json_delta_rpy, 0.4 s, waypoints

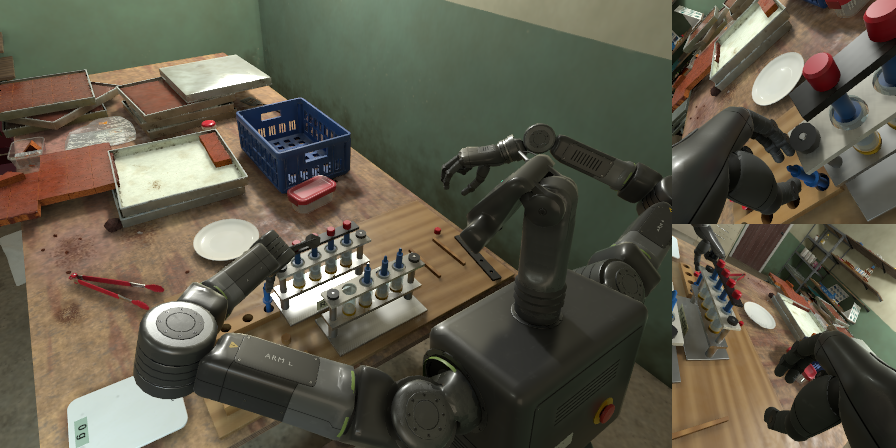R 501 -293 271, 23 25 -94, 63 70 34, 35, tips 15 21 125, 23 72 125, 6 72 125, -10 40 66, -21 39 60. L 581 224 132, 5 0 -100, -100 4 -5, 24, tips 15 -28 124, 23 -66 125, 6 -67 125, -10 -41 66, -21 -39 59. Base. Camera -122 467 886, 66 -42 -62, -53 -85 1

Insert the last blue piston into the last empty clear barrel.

{"right": {"position": {"x": -0.3, "y": -0.1, "z": 0.1}, "thumb": {"thumb_x": -0.1, "thumb_y": 0.1, "thumb_z": 0.0}, "index": {"index_x": 0.0, "index_y": 0.2, "index_z": 0.0}, "middle": {"middle_x": 0.5, "middle_y": 0.5, "middle_z": 0.1}, "ring": {"ring_x": 0.0, "ring_y": 0.0, "ring_z": 0.1}, "little": {"little_x": 0.3, "little_y": 0.1, "little_z": -0.3}}, "left": {"position": {"x": -0.3, "y": -0.4, "z": -20.1}, "rotation": {"roll": 0.0, "pitch": -0.3, "yaw": -0.1}, "thumb": {"thumb_x": 0.2, "thumb_y": -0.1, "thumb_z": 0.5}, "index": {"index_x": -0.2, "index_y": 0.2, "index_z": 0.0}, "middle": {"middle_x": 0.0, "middle_y": 0.1, "middle_z": 0.0}, "ring": {"ring_x": 0.0, "ring_y": 0.0, "ring_z": 0.1}, "little": {"little_x": 0.3, "little_y": 0.0, "little_z": 0.0}}, "base": {"forward": 0.0, "left": -0.1, "turn_left": 0.0}}
